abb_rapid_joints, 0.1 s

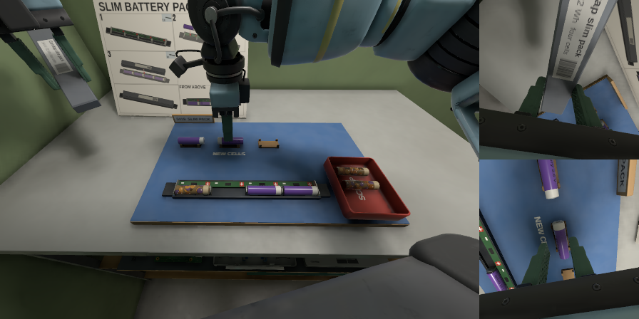R joints 150 19 -99 88 -69 89 168, 536 -56 66, 0 0 -100, 98 -18 0, 30. L joints 149 28 -85 62 102 -112 -113, 616 230 179, 0 -1 -100, 48 -88 1, 39. Torso joints 247. Base. Head -13 49. Camera 238 -17 303, 64 -14 -75, -22 -98 0
T_ROB_R: MoveAbsJ [149.5,18.6,-99.0,88.0,-68.5,89.4,167.9], vmax, fine, tool0;
T_ROB_R: g_MoveTo 30.0;
T_ROB_L: MoveAbsJ [149.2,27.9,-85.2,62.4,102.0,-112.0,-113.5], vmax, fine, tool0;
T_ROB_L: g_MoveTo 39.3;
Set_torso [246.7];
Set_base [0.0,0.0,0.0];
Set_head [-12.6,48.7];

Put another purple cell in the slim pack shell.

T_ROB_R: MoveAbsJ [148.7,18.9,-100.2,88.8,-69.7,88.3,170.5], vmax, fine, tool0;
T_ROB_L: g_MoveTo 25.9;
Set_base [-0.1,-0.2,0.0];
